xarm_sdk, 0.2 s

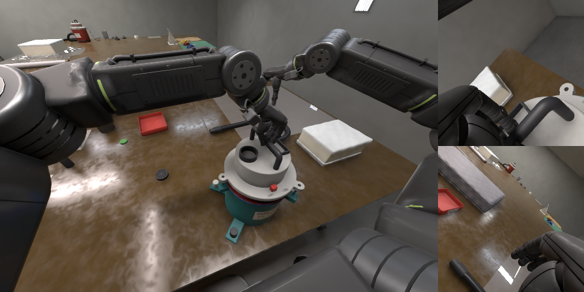R 547 -347 352, 25 6 -97, 95 20 26, 81, tips 13 -10 103, 18 89 104, 3 90 105, -11 90 102, -24 88 86. L 360 -242 316, 3 0 -100, 11 99 0, 1, tips 13 -31 104, 18 -46 106, 1 -44 106, -10 -48 102, -24 -44 91. Base. Head -20 43. Camera 133 -32 569, 69 -24 -68, -33 -94 0
right.set_servo_cartesian([546.9, -346.8, 352.3, 165.0, -0.2, 102.0])
right.set_gripper_position(850)
right.move_thumb(12.6, -10.3, 103.3)
right.move_index(17.7, 89.0, 104.3)
right.move_middle(3.3, 89.5, 105.2)
right.move_ring(-10.5, 89.9, 102.2)
right.move_little(-23.7, 87.9, 85.7)
left.set_servo_cartesian([359.8, -242.3, 315.9, -180.0, 1.6, 173.9])
left.set_gripper_position(12)
left.move_thumb(13.3, -31.2, 103.5)
left.move_index(18.2, -45.6, 105.6)
left.move_middle(0.8, -44.3, 105.5)
left.move_ring(-10.3, -47.7, 101.5)
left.move_little(-23.6, -43.6, 91.1)
base.move(0.0, 0.0, 0.0)
head.move(-19.5, 43.0)

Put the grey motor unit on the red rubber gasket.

right.set_servo_cartesian([546.4, -346.5, 352.7, 165.0, -0.1, 102.0])
right.move_thumb(12.5, -10.3, 103.3)
right.move_middle(3.3, 89.5, 105.3)
right.move_ring(-10.6, 89.9, 102.2)
left.set_servo_cartesian([359.3, -242.0, 318.5, -180.0, 1.6, 173.9])
left.set_gripper_position(0)
left.move_thumb(15.7, -65.4, 83.5)
left.move_index(15.5, -22.7, 93.5)
left.move_middle(3.9, -33.6, 99.6)
left.move_ring(-9.6, -45.3, 100.1)
left.move_little(-23.0, -42.6, 90.6)
base.move(-0.2, 0.1, 0.0)
